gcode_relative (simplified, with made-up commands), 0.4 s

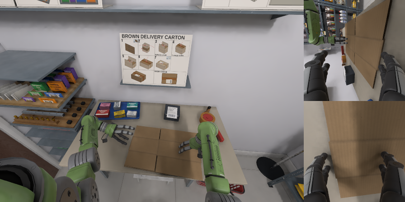R 505 -166 29, 0 9 -100, -1 100 9, 126, tips 18 -74 147, 18 74 147, -18 74 147, -18 -74 147. L 499 239 95, 1 -93 -38, 0 38 -93, 126, tips 18 74 147, 18 -74 147, -18 -74 147, -18 74 147. Base. Camera 115 16 792, 72 14 -68, 19 -98 0

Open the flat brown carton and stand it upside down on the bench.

T1 G91 G1 X-1.1 Y1.0 Z-9.4 A-1.1 B0.0 C-0.2 S126.1
T2 G91 G1 X-1.2 Y-2.8 Z-6.6 A-1.3 B0.2 C0.3 S126.1
